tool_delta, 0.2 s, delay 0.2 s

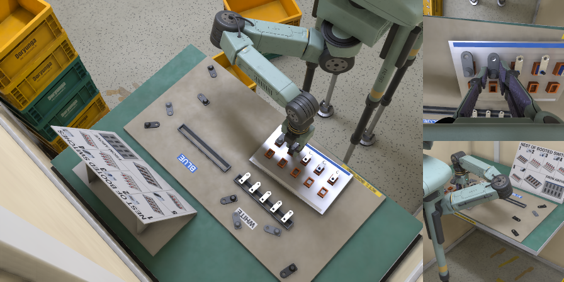R 160 1312 608, 0 100 0, 75 1 -66, 22. Base. Camera 1376, -7 90 44, 100 8 0

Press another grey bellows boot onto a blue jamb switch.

R499500502500500500490 B500500500
